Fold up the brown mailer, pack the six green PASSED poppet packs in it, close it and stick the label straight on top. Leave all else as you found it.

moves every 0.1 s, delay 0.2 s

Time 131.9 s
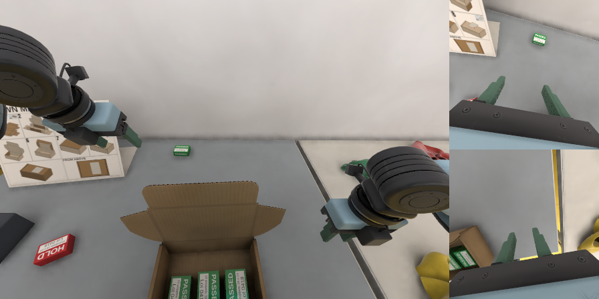C542 R562597282500600500600500500035e635548254 L434562324500591542600500501077e370531262 E500542

hold
hold
hold
hold
hold
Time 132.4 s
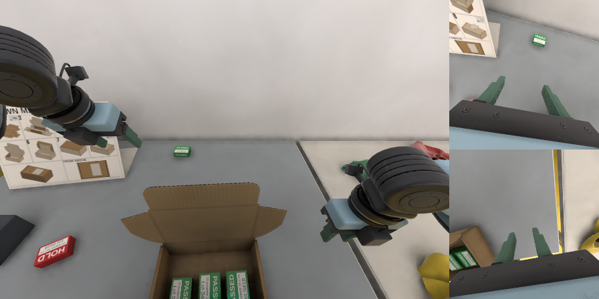C542 R562597282500600500600500500035e634548255 L433561324500591542600500501077e369531263 E500542

hold
L505515518499500500518
L510531537498501500500
L512538544
L512537544499501500500
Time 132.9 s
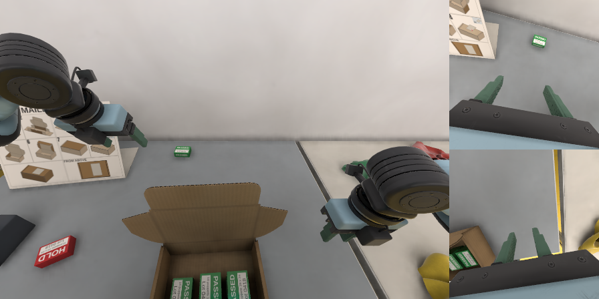C542 R562597282500600500600500500035e634548255 L436568332500591541600500500095e372534268 E500542

L511536543499501500500e525512525
L511536543499501500500e525511523
L512536543499501500500
L512536543498501500500
L511535544
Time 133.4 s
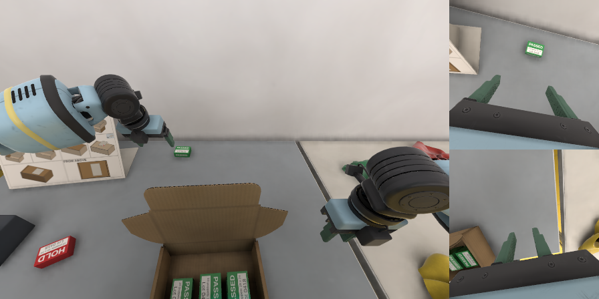C542 R562597282500600500600500500035e634548255 L442588355501593537600500498095e386541281 E500542

L511536543499501500500
L511534541499501501500
L511531538
L507521526500500500500
L502509511
